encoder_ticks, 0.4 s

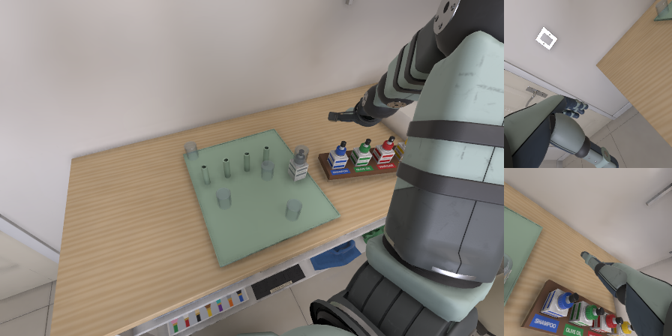R joints 158 20 -45 112 -5 -2 -2, 405 -548 156, 0 1 -100, 72 -70 0, 31, tips 60 74 71, 21 111 91, 4 122 92, -14 110 92. L joints 158 -8 -42 124 -39 -5 -15, 457 325 204, 0 0 -100, -100 0 0, 81, tips 13 10 103, 18 -89 104, 3 -89 105, -11 -90 102. Torso joints 668. Base. Head -33 48. Camera 119 -44 599, 56 -36 -75, -54 -84 0
3848,2274,1531,3322,1991,2026,2030,31,60,74,71,21,111,91,4,122,92,-14,110,92,3843,1958,1572,3457,1605,1990,1880,81,13,10,103,18,-89,104,3,-89,105,-11,-90,102,668,0,0,2048,1674,2599

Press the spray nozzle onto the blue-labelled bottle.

3847,2275,1531,3322,1991,2027,2030,81,17,-11,103,20,89,104,6,90,105,-8,34,56,3842,1958,1572,3457,1605,1990,1880,81,13,10,103,18,-89,104,3,-89,105,-11,-90,102,668,0,0,2048,1674,2599
